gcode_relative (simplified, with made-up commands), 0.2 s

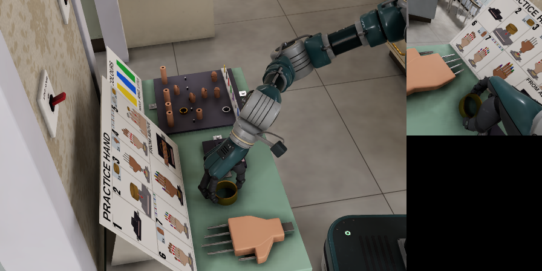R 550 164 15, 0 1 -100, 87 50 1, 55, tips 15 10 124, 23 78 126, 7 81 125, -10 41 66, -22 39 60. Base. Camera 527 902 905, 6 -72 -69, -100 -3 -6

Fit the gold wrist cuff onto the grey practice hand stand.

G91 G1 X0.0 Y0.0 Z0.0 A0.0 B0.0 C0.0 S38.0
M100 (thumb) -0.1 10.2 -1.0
M100 (index) 0.1 0.3 -0.9
M100 (middle) 0.0 -4.9 -1.0
M100 (ring) 0.1 -0.1 -1.9
M100 (little) 0.7 0.0 -2.1
